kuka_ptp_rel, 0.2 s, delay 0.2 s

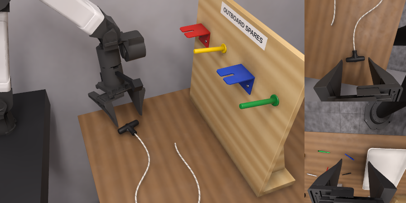R joints 0 27 93 59 91 -3, 399 -301 81, 1 -1 -100, -7 100 -1, 75. L joints -10 15 122 42 74 105, 385 268 50, 5 -26 -96, -91 -41 6, 75. Camera 325 -321 644, 16 72 -68, 97 -22 -1

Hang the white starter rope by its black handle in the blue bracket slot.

L: PTP_REL {A1 -0.20, A2 -0.01, A3 1.83, A4 -2.69, A5 -0.18, A6 0.06}
